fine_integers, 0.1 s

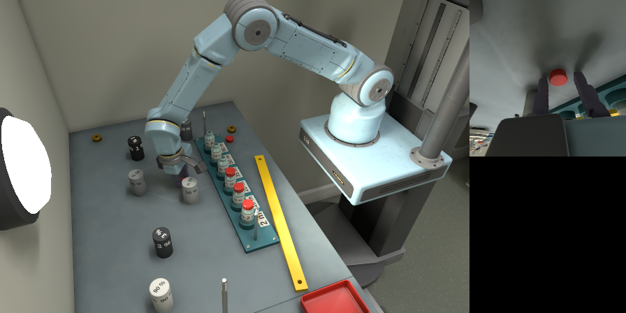R 603 -23 21, -10 8 -99, -61 -79 0, 38. Camera 710 698 736, -27 -71 -65, -94 35 0
60255,-2310,2052,-29293,9958,1823,3760

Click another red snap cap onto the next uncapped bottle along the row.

60181,-2519,1534,-29289,9968,1807,3760
